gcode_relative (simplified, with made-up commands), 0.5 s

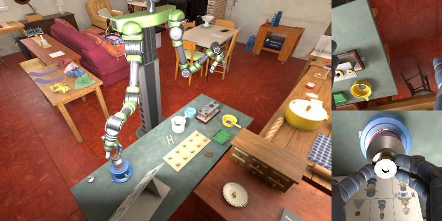R 459 -717 975, -1 1 -100, -23 97 1, 26, tips 0 -24 145, 12 19 145, -12 18 145. L 385 479 1068, 0 0 -100, 34 94 0, 126, tips 0 75 145, 12 -74 147, -12 -74 147. Base. Camera 1136 -902 1875, -56 51 -66, 69 72 -3

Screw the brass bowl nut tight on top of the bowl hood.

T1 G91 G1 X0.3 Y0.0 Z-0.4 A-0.1 B0.2 C-31.5 S6.1
T1 M100 (thumb) 0.0 14.4 -4.7
T1 M100 (index) 0.0 -10.5 -3.0
T1 M100 (middle) 0.0 -11.6 -3.2
T2 G91 G1 X0.2 Y-0.3 Z0.1
